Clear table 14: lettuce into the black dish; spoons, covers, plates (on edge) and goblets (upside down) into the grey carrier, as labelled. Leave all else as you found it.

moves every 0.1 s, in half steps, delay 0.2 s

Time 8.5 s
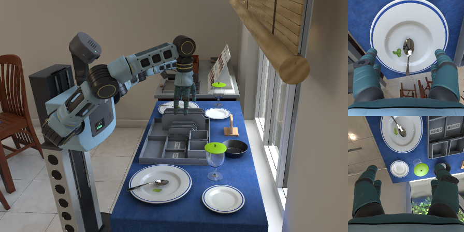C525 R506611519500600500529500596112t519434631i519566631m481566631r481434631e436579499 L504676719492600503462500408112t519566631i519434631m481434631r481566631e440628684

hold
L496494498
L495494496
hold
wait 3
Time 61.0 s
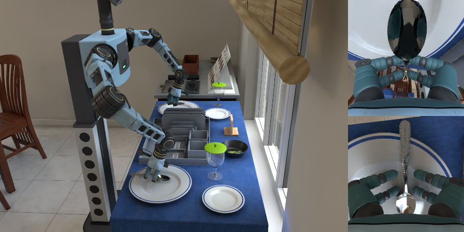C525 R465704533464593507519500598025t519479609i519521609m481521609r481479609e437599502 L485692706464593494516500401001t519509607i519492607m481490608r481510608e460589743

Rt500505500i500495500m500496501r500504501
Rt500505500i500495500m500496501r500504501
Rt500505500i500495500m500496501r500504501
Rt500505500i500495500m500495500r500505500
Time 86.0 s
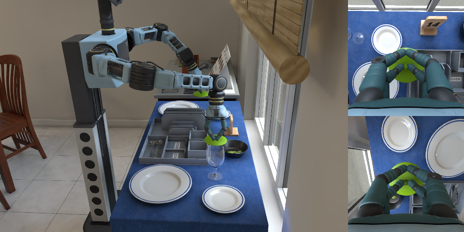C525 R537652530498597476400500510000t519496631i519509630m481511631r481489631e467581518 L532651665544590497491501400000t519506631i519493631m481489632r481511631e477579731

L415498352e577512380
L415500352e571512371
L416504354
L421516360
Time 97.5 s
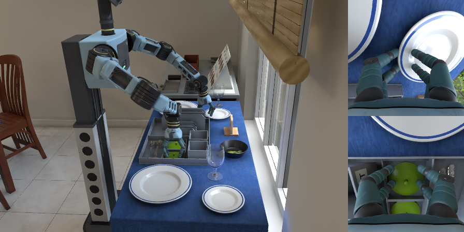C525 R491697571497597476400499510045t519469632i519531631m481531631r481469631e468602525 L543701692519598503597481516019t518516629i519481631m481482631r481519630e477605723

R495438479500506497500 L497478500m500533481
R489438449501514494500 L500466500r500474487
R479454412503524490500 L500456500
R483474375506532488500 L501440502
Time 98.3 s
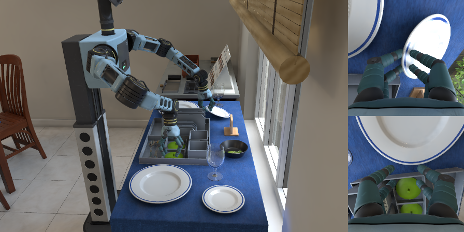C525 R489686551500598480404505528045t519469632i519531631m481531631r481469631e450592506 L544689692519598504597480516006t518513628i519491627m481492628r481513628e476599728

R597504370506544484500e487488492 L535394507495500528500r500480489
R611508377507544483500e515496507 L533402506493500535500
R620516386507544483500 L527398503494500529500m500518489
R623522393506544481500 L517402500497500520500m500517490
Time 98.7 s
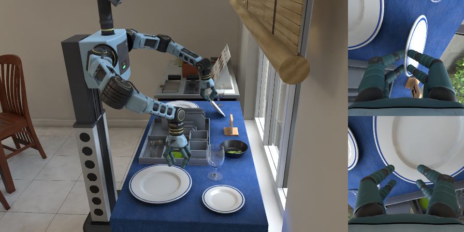C525 R501687529503599484414511550045t519469632i519531631m481531631r481469631e446590504 L548672693512599503598488517000t519509627i519494626m481494626r481509628e479594727

R622526402506542481500 L508416501
R606524418504536482500 L504440502i500514492m500515492r500479487
R584520438504528488500 L501464502
R554512462501518492500
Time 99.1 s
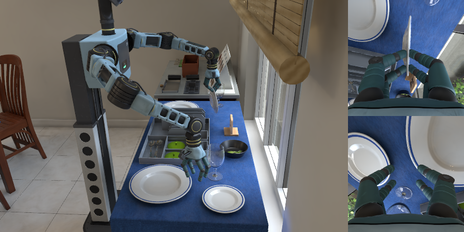C525 R520690513508599487429515569045t519469632i519531631m481531631r481469631e454594509 L551658693501600500599499517000t519510628i519495625m481496625r481510628e481589725

R529506482
hold
L496498501i500513493m500514492r500478487
hold
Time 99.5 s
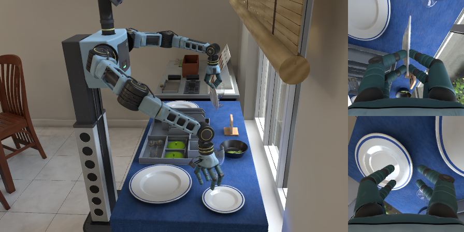C525 R529692506510599487437517576045t519469632i519531631m481531631r481469631e458597513 L551655693500600500599500517000t519510628i519495625m481495625r481510628e482589725

R498500501
hold
hold
hold
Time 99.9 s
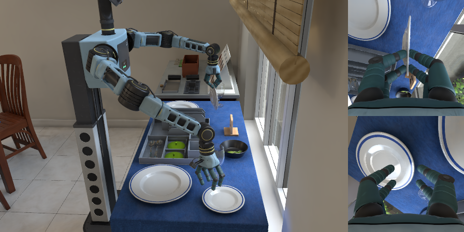C525 R529692506511599487437517576045t519469632i519531631m481531631r481469631e458597513 L551655693500600500599500517000t519510628i519495625m481495625r481510628e482589725

hold
hold
L497498502t500487493i500513494m500514493r500477486
hold
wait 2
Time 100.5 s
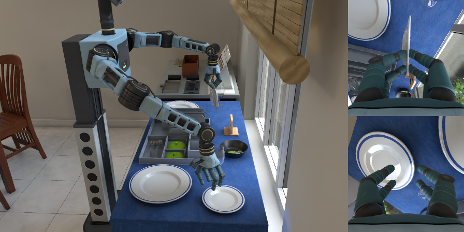C525 R530693506511599487437517576045t519469632i519531631m481531631r481469631e458597513 L551656693500600500599500517000t519510628i519495626m481495625r481510628e482589725

R497512500 L492484496500508500500
R497526500 L487470489500518500500
R497538500 L478442479500536500500
R498542501 L468416469500554500500
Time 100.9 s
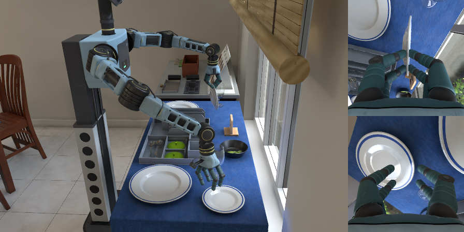C525 R530693506511599487437517576045t519469632i519531631m481531631r481469631e459598514 L551655693500600500599500515000t519510627i519495626m481495626r481510628e481588725

R498538501 L462394461500568500500
R497530502 L456386455498576501500e495456511
R496520501 L450390450498578501500
R498512501 L443404440498580501500i500512494m500513494r500477485
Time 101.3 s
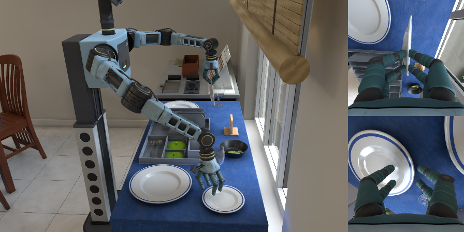C525 R530700506510599487437517576045t519469632i519531631m481531631r481469631e460602517 L547643688501600500599499487000t519510627i519495626m481495626r481510628e480583728

L433428430501580502500
L425454418501582502500
L415474408501582502500
R499506498 L411488402500582503500
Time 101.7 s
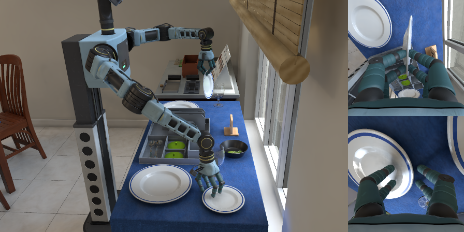C525 R529701506511599487437517576044t519469632i519530631m481530631r481469631e461603518 L538629679501600500585499447000t519509627i519494626m481495626r481509628e479579728

L407494399500580503500
L406500398500580503500
Ri500501501m500502501 L407510399498582501500
L409524403498582501500
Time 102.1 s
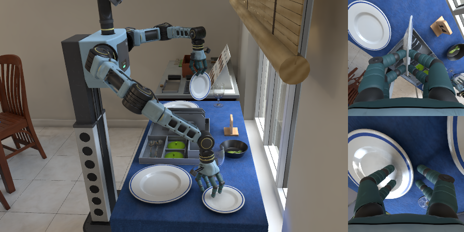C525 R529701506510599487437516576044t519469632i519530631m481530631r481469631e461603518 L525627664501600500555500417000t519509627i519494626m481495626r481509628e481579726

L414540406498580501500
L420556415498576501500e530518452
L437566432498562501500
Rm500503501 L455568454498544501500i500511495r500477484
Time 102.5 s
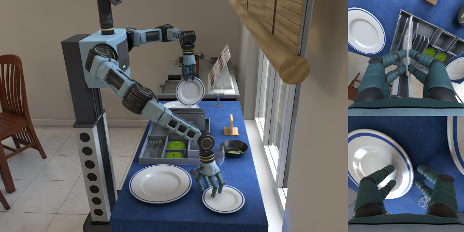C525 R529701506510599487437516576044t519469632i519530631m481530631r481469631e461603518 L511631650501600500515500401000t519509627i519494626m481495626r481509628e486581720

L473558472498526501500
L486546488
L494528495
Ri500501500
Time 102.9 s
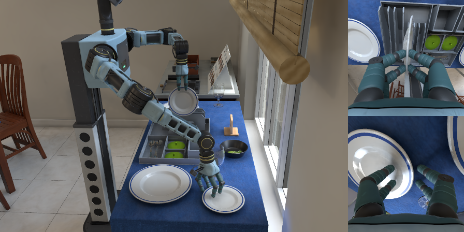C525 R530701506510599487437516576045t519469632i519530631m481530631r481469631e461603518 L505640643500600500492500400000t519509627i519494626m481494626r481509628e488584717

Rm500503500
hold
hold
hold
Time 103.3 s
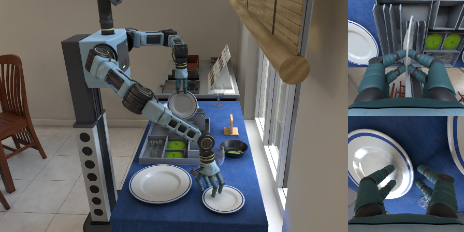C525 R530701506510599487437516576045t519469632i519531631m481530631r481469631e461603518 L504644642500600500490500401000t519509627i519494626m481494626r481509628e488586716

Ri500501501m500503501
L500498500
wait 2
Rt500506500i500496501m500496501r500506500 L502500503
Ri500495500m500496500 L502502506
Rt500506499i500495500m500495500 L503510510
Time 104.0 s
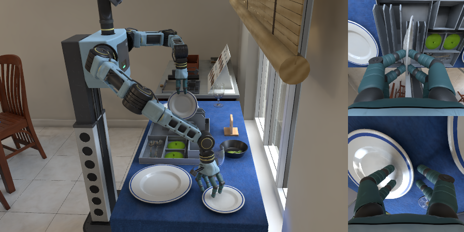C525 R530701506510599487437516576045t519469632i519531631m481530631r481469631e461603518 L504644642500600499490499401000t519509627i519494626m481494626r481509628e488586717

R499506498t500506500i500495500m500495500r500506500 L504520512
Rt500506500i500495500m500495500r500506500 L501532509
Rt500505500i500495500m500495500r500506500 L501538502r500476484
Rt500500499i500495500m500495500r500506499 L498536487502500499500
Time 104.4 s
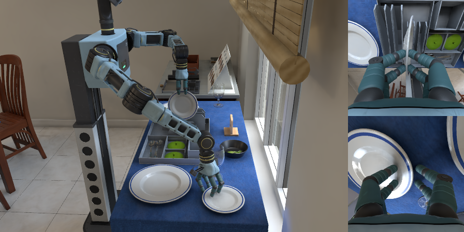C525 R529701506510599487437516576033t519477631i519526631m481526631r481476632e461603518 L505646644500600499490499401000t519509627i519494626m481494626r481509628e487587718

Rt500499500i500495500m500495500r500506500 L495530472504500499500
Ri500495500m500496500 L492524461506500498500
Ri500501500m500501500 L493524459507500500500
R496504501i500501500m500501500r500507499 L496530466
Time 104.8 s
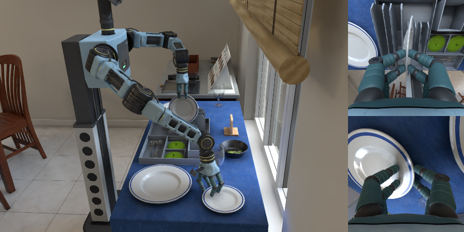C525 R530701506511598486437518576026t519479631i519521631m481521631r481479632e461603518 L505651642500600501490501401000t519509627i519494626m481494626r481509628e488589714

L497540478
Rr500507499 L497548490
L498550497
R495500503 L497544500499500498500
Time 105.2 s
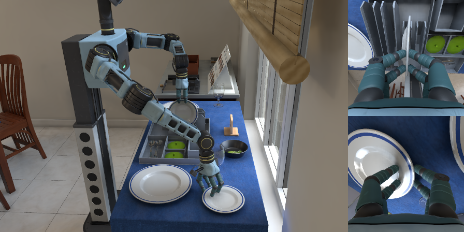C525 R530701506512598486437518576027t519478631i519522631m481522631r481480632e461603518 L504657637500600504490504401000t519509627i519494626m481494626r481509628e490592709

R494494502r500507499 L497534500
R496482501 L497522500
R497468500r500508499
R498454501500500500500t500505499i500492498m500492498r500508497
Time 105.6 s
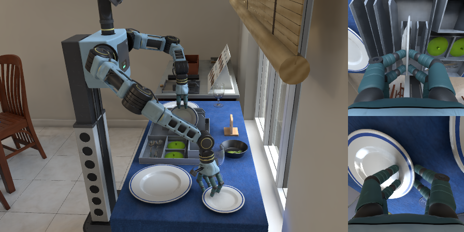C525 R530701506511598486437518576028t519478631i519523631m481523631r481481632e460602517 L504664636500600504490504401000t519509627i519494626m481494626r481509628e490595708

R500440500t500514495i500479492m500479492r500519491 Lt500487492i500511495m500513494r500476482
R500424497t500521491i500468485m500468485r500528484
R505406494t500519491i500471484m500469483r500529482
R509390489t500516492i500475486m500473485
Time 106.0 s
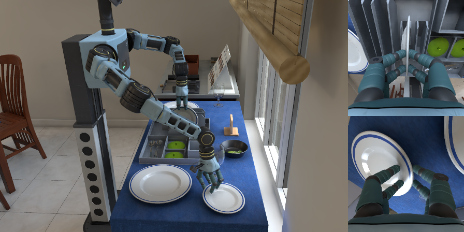C525 R530694505511598486437518576013t519485629i519515629m481516630r481489630e458598513 L504665636500600504490504401000t519509627i519494626m481494626r481509627e490595708

R512382482503500505500t500512495
R517388476514500512500t500509496i500479488r500523486
R520400473525500521500i500481489m500478487
R519402479527500520500
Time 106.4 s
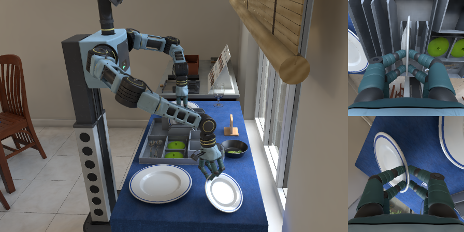C525 R532678503511598486437518576000t518492626i519508627m481510628r481495627e456591509 L504665636500600504490504401000t519509627i519494626m481494626r481509627e490595708

R514400488522500517500i500484491m500480489
R508408494t500510495r500523485
R502426496i500486492m500482490
R499452498i500487493r500524484
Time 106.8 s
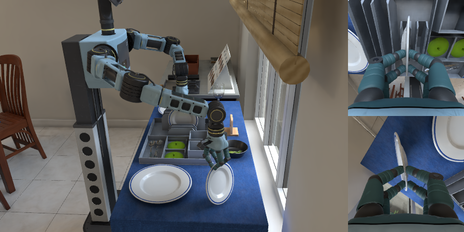C525 R535663500501600499436502577000t518490627i519505626m481508626r481493628e460587512 L504665636500600504490504401000t519509627i519494626m481494626r481509627e490595708

Rm500483491
hold
hold
hold
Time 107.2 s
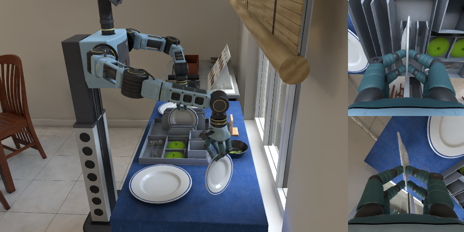C525 R535656499500600500436500577000t518490627i519505626m481508626r481493628e460585512 L504665636500600504490504401000t519509627i519494627m481494626r481509627e490595708

hold
hold
R498496504t500511494r500525483 L498498504
R497496507
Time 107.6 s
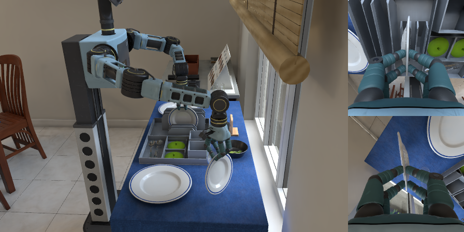C525 R535656499500600500436500577000t518490627i519505626m481508626r481493628e460585512 L504665636500600504490504401000t519509627i519494627m481494626r481509627e490595708

hold
hold
hold
Ri500488494
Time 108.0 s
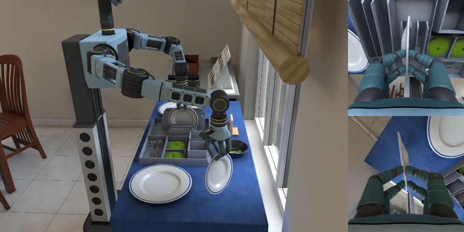C525 R535656500500600500436500577000t518490627i519505626m481508627r481494628e460585512 L504665636500600504490504401000t519509627i519494627m481494626r481509627e490595708

hold
Li500510496r500475482
R496486505500496500500 Lt500493496i500505498m500506497r500487492
R495470511500490500500 Lt500501500i500501500m500501500r500501500
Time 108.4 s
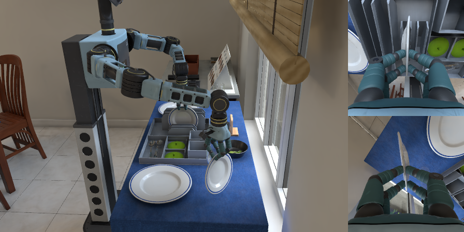C525 R535656500500600500436500577000t518491627i519505626m481508627r481494628e460585512 L504665636500600504490504401000t519509627i519494627m481494626r481509627e490595708

R493440517500478500500r500525482e491470491 Lt500502500i500498500m500498500r500502500
R491402529500464500500 Lt500503500i500497500m500497500r500503500
R488368538500452500500 L498494504t500501500
R485344545500444500500 L498484504m500499500
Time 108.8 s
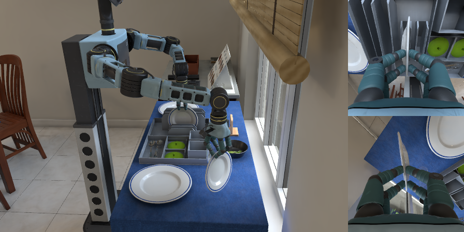C525 R535651501500600500431500573000t518491627i519505626m481508627r481494628e459581510 L504664636500600504490504401003t519511627i519492627m481492627r481511628e490595708

R484334550500438500500 L497466502
R482334554500436500500 L497444500
R480346565501434502500 L499426508
R475366579501434502500i500489494r500526481 L500418524t500503502i500495502m500495502r500503502
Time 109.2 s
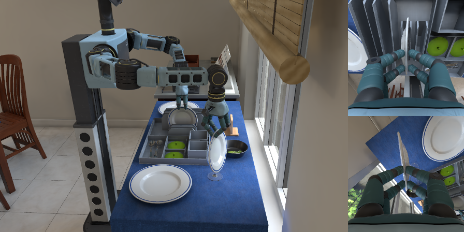C525 R533628507501600500413501550000t518491627i519505626m481508627r481494628e455573508 L504662636500600504490504401006t519512627i519490627m481491627r481512628e490593709

R471394601501434502500 L504430561t500505502i500493503m500492503r500505502
R465424623498434501500 L509454606t500506503i500492504m500492504r500506503
R460452644498434501500m500484492e506478508 L512478641t500505502m500494503r500505502
R456474659500434500500i500489495 L513492660i500496501m500496501
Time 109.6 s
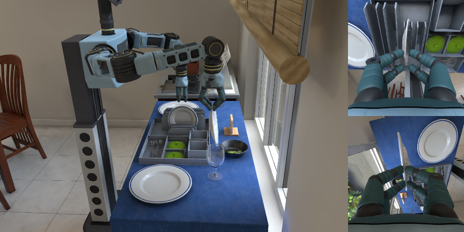C525 R530609519501600500401501517000t518491627i519506626m481508627r481494628e455568508 L505650641501600503490503401014t519515629i519486629m481486629r481515629e487588716

R453486668501434502500 L511496647m500497501
R450494672501434502500 L507498617t500501500i500498500
R450498672501434502500 L505500577r500501500
R450500672501434502500r500526480 L503500542
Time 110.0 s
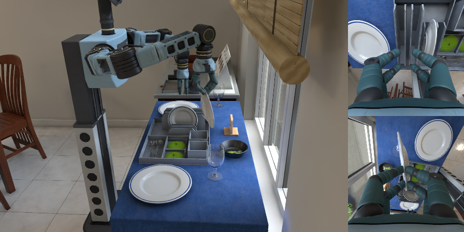C525 R524604540501600499401501486000t518491627i519506626m481508627r481494628e455566509 L507648661501600503490503401022t519519631i519481631m481481631r481519631e477586730

R450500672501434502500e555484554
R450498672503434500500e561482565
R449500671503436500500e562482574
R451506670503436500500e566486586
